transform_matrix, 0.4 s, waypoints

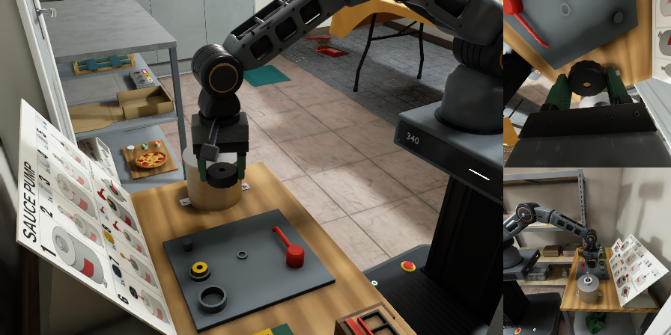R 637 -82 147, 1 0 -100, 92 -40 1, 57. Camera 911 534 577, -40 -74 -54, -87 49 -2
matrix: 0.402 0.916 0.009 0.637 0.916 -0.402 -0.002 -0.082 0.002 0.009 -1.000 0.147; gripper: 0.057

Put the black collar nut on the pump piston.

matrix: -0.016 1.000 0.003 0.615 1.000 0.016 0.000 -0.166 0.000 0.003 -1.000 0.215; gripper: 0.047
